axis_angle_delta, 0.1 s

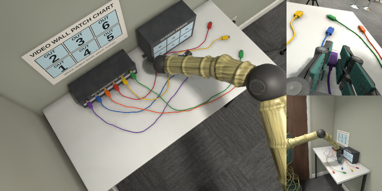R 814 -411 48, -32 -81 -49, -93 37 0, 19. Base. Camera 478 51 1185, 31 -11 -94, -54 -84 -8

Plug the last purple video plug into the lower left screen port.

position: 0.6 0.7 1.7; rotation: 0.00 0.00 1.00 6.0; gripper: 0.0
base: 0.0 0.0 0.0
